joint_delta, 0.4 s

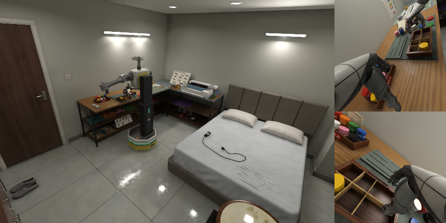R joints 22 22 -64 117 -5 -91 71, 482 -27 98, 0 2 -100, 100 4 0, 68, tips 12 9 134, 25 93 136, 7 93 135, -11 43 71. L joints 7 77 -28 126 69 -44 -2, 490 361 182, 0 0 -100, -69 72 0, 104, tips 9 10 133, 25 -112 135, 6 -113 135, -11 -113 131. Torso joints 859. Base. Camera -1954 1803 1179, 55 -72 -43, -78 -63 5

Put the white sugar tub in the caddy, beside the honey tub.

R485617577538572556469501t500500500i500501500m500500500r500500499 L500500500499500500499500t500500500m500500500
